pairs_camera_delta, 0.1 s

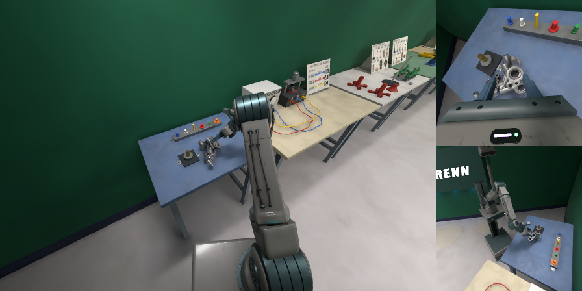R -11 -45 914, -69 43 59, 41 -43 80, 58. Camera 1526, 0 -71 -70

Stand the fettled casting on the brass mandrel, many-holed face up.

position x=+4 y=+7 z=-2 rotation rx=-4.0 ry=+2.2 rz=+8.5 grip=-1
